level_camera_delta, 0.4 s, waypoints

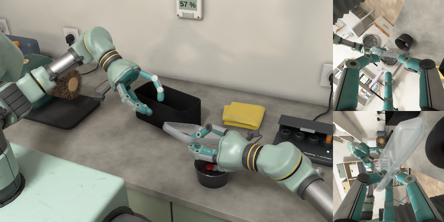R 37 563 711, -76 20 62, -20 84 -51, 0, tips 0 -9 145, 5 5 146, -5 5 146. L -73 516 818, 62 54 -57, -24 82 52, 50, tips 0 33 146, 28 -16 146, -28 -17 146. Camera 725, -3 55 84, 100 6 0

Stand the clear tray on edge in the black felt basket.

R461500494539490461531t500525483i471480471m529481471 L505503496478484508501t500500500i501500500m500500500
